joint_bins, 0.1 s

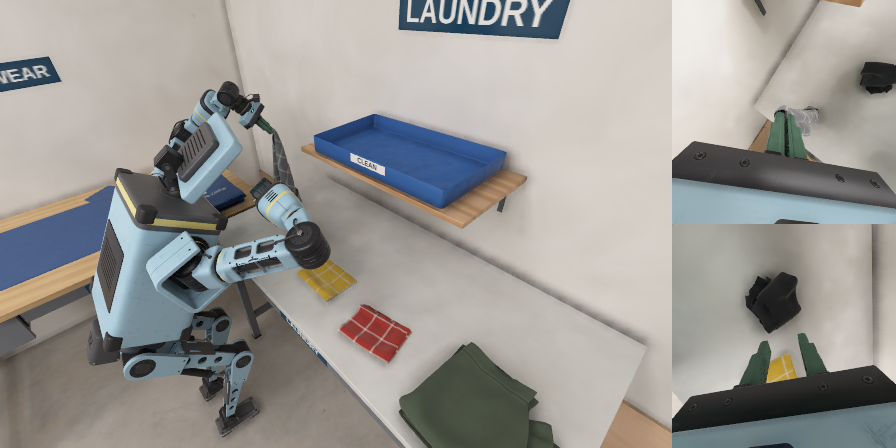R joints 143 46 -91 133 -98 84 0, 457 -145 150, 47 8 -88, 88 -3 47, 39. L joints 150 41 -74 89 93 -89 -20, 590 194 380, 57 -26 -78, -80 -38 -46, 2. Torso joints 322. Base. Camera -6 -1035 860, 48 65 -59, 78 -62 -6

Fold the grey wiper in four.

128 128 128 128 128 128 128 90 133 127 131 131 130 123 124 5 128 128 128 128
